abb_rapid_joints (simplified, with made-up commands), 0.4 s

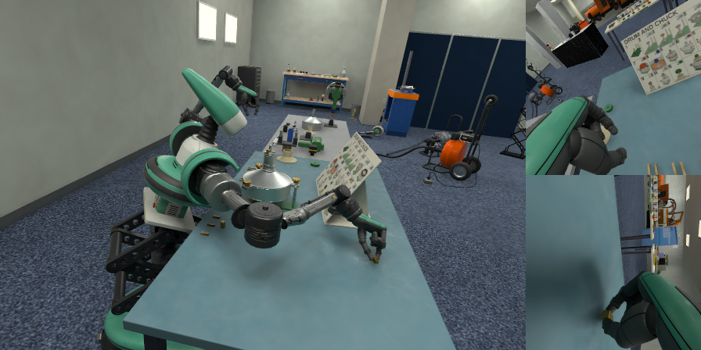R joints 103 81 -82 108 37 -80 28, 578 -517 23, -11 -63 -77, 98 -18 1, 0, tips 15 35 124, 18 56 126, 7 43 65, -10 41 57, -21 40 52. L joints 144 85 -62 117 107 -97 31, 416 302 312, 12 -13 -98, -97 19 -14, 11, tips 15 -28 125, 15 -66 125, 7 -43 74, -10 -40 66, -21 -39 60. Torso joints 81. Base. Camera -91 -1146 598, 35 86 -37, 93 -35 8
T_ROB_R: MoveAbsJ [102.5,81.3,-81.7,107.8,36.6,-79.5,28.0], v10, fine, tool0;
T_ROB_R: g_MoveTo 0.0;
T_ROB_R: Set_thumb [15.1,34.9,123.6];
T_ROB_R: Set_index [17.6,56.2,125.5];
T_ROB_R: Set_middle [6.6,43.5,64.6];
T_ROB_R: Set_ring [-10.0,41.0,57.1];
T_ROB_R: Set_little [-21.5,40.4,52.1];
T_ROB_L: MoveAbsJ [143.9,84.8,-62.5,117.2,107.0,-97.4,30.5], v10, fine, tool0;
T_ROB_L: g_MoveTo 11.2;
T_ROB_L: Set_thumb [15.1,-28.3,124.6];
T_ROB_L: Set_index [15.0,-65.6,125.4];
T_ROB_L: Set_middle [6.5,-43.3,73.9];
T_ROB_L: Set_ring [-9.8,-40.1,66.1];
T_ROB_L: Set_little [-21.5,-39.1,59.5];
Set_torso [80.8];
Set_base [0.0,0.0,0.0];

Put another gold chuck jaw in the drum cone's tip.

T_ROB_R: MoveAbsJ [103.3,85.5,-77.8,104.4,51.7,-71.7,25.9], v50, fine, tool0;
T_ROB_R: Set_thumb [18.0,50.9,118.5];
T_ROB_R: Set_index [19.0,40.9,119.5];
T_ROB_R: Set_middle [6.6,44.5,62.9];
T_ROB_R: Set_ring [-9.9,42.7,55.7];
T_ROB_R: Set_little [-21.5,41.4,51.3];
T_ROB_L: Set_thumb [15.1,-27.6,124.1];
T_ROB_L: Set_index [15.0,-65.6,125.7];
T_ROB_L: Set_middle [6.2,-43.5,74.1];
T_ROB_L: Set_ring [-9.8,-40.0,65.7];
T_ROB_L: Set_little [-21.1,-39.1,59.4];
Set_base [0.1,0.0,0.0];
